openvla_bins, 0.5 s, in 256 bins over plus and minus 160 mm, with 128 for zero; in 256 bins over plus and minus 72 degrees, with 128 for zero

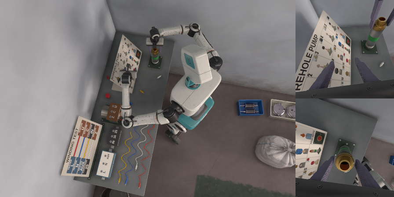R 60 -393 1883, 4 28 96, 100 3 -5, 71. L -139 -234 1826, 6 -39 92, 100 3 -5, 70. Base. Camera 1912, -4 -28 -96

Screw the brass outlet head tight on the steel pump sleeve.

128 128 128 124 100 32 141 128 128 128 128 128 128 139 128 128 128
